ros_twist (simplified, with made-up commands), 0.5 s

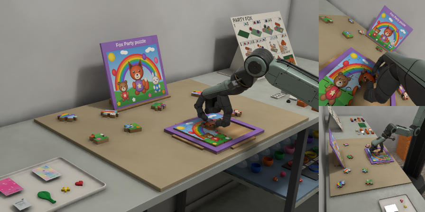R 621 -125 32, 3 2 -100, 85 -52 1, 21, tips 22 28 129, 24 82 131, 8 54 76, -13 51 67. Base. Camera 475 1242 585, 21 -91 -35, -97 -25 6

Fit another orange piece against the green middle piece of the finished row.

twist: {linear: {x: 0.000, y: 0.000, z: -0.008}, angular: {x: 0.00, y: -0.02, z: 0.03}}
gripper: {position: 0.006}
thumb: {thumb_x: 0.000, thumb_y: 0.000, thumb_z: 0.000}
index: {index_x: 0.000, index_y: 0.000, index_z: 0.000}
middle: {middle_x: 0.000, middle_y: 0.000, middle_z: 0.000}
ring: {ring_x: 0.000, ring_y: 0.000, ring_z: 0.000}
cmd_vel: {linear: {x: 0.000, y: 0.000}, angular: {z: 0.000}}
